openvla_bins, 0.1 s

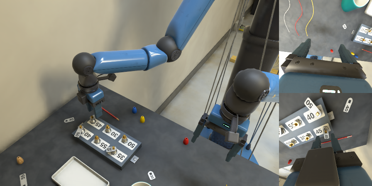R -170 68 916, 1 71 71, -68 -51 53, 36. L 206 151 685, -21 76 62, -85 -45 27, 94. Camera 1602, 0 -73 -68

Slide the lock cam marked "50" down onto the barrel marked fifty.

123 133 122 130 120 119 98 128 128 128 128 128 128 255
